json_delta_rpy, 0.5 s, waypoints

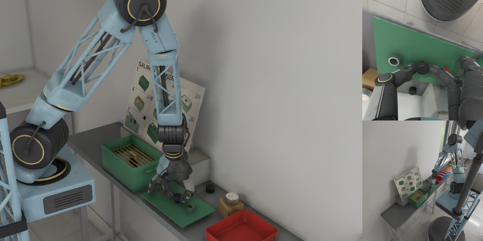R 487 -72 55, 15 8 -99, -38 93 2, 24, tips 0 -25 175, 30 95 176, 0 22 178, -30 97 176. Camera -201 -1145 929, 49 76 -42, 85 -53 3

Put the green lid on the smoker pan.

{"arm": {"position": {"x": -8.8, "y": 11.7, "z": 79.2}, "rotation": {"roll": 0.3, "pitch": 0.2, "yaw": 1.2}, "grip": 0.06, "thumb": {"thumb_x": 0.0, "thumb_y": 31.4, "thumb_z": -14.8}, "index": {"index_x": 0.0, "index_y": 0.2, "index_z": -0.2}, "middle": {"middle_x": 0.0, "middle_y": -46.2, "middle_z": -26.1}, "ring": {"ring_x": 0.0, "ring_y": -1.9, "ring_z": 0.5}}}
